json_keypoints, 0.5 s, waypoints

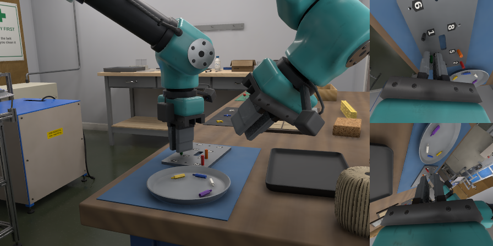R 704 -113 104, -12 67 -73, -79 38 48, 14. L 756 63 30, 0 0 -100, -24 -97 0, 12. Camera 249 -349 224, 77 60 -22, 62 -79 -2
{"right": {"points": [719.2, -193.8, 191.8, 717.8, -119.3, 96.2, 691.1, -106.5, 112.6]}, "left": {"points": [756.1, 62.9, 150.1, 752.2, 47.8, 30.1, 759.8, 78.9, 30.2]}}

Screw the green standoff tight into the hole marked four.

{"left": {"points": [755.5, 62.6, 150.2, 767.7, 52.3, 30.2, 744.4, 74.3, 30.2]}}
